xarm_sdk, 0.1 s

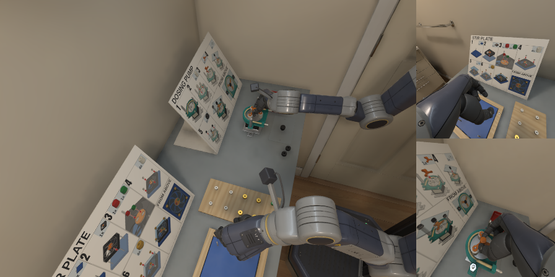R 568 -205 907, 46 4 -89, 8 -100 0, 6, tips 15 32 124, 16 60 126, 7 45 62, -10 42 56, -22 42 51. L 497 285 1018, 37 -31 -88, -64 -77 0, 15, tips 15 -26 124, 15 -68 125, 6 -43 74, -10 -40 66, -21 -39 59. Base. Camera 422 451 1635, 30 -51 -81, -92 -38 -9
right.set_servo_cartesian([567.6, -205.3, 906.8, -179.9, -27.7, 4.8])
right.set_gripper_position(53)
right.move_thumb(14.9, 31.5, 124.1)
right.move_index(16.2, 60.1, 125.6)
right.move_middle(6.6, 44.9, 62.4)
right.move_ring(-10.3, 41.9, 56.2)
right.move_little(-22.0, 42.0, 51.0)
left.set_servo_cartesian([496.8, 284.6, 1017.7, -179.9, -28.7, -39.9])
left.set_gripper_position(134)
left.move_thumb(14.7, -25.5, 124.4)
left.move_index(14.9, -68.3, 125.0)
left.move_middle(6.3, -43.0, 74.0)
left.move_ring(-10.2, -40.1, 65.9)
left.move_little(-21.2, -39.1, 59.3)
base.move(0.0, 0.0, 0.0)

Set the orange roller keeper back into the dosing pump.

right.set_servo_cartesian([567.0, -205.2, 908.3, -179.9, -27.7, 4.8])
right.set_gripper_position(91)
right.move_thumb(14.9, 28.0, 124.1)
right.move_index(16.2, 63.6, 125.6)
right.move_middle(6.6, 45.0, 62.3)
right.move_ring(-10.6, 42.3, 56.0)
right.move_little(-21.6, 42.0, 50.9)
left.set_gripper_position(133)
left.move_thumb(14.6, -25.3, 124.4)
left.move_index(14.7, -67.0, 124.9)
left.move_middle(6.3, -43.2, 74.3)
left.move_ring(-10.3, -40.1, 65.7)
left.move_little(-21.6, -38.9, 59.4)
base.move(0.2, 0.0, 0.0)
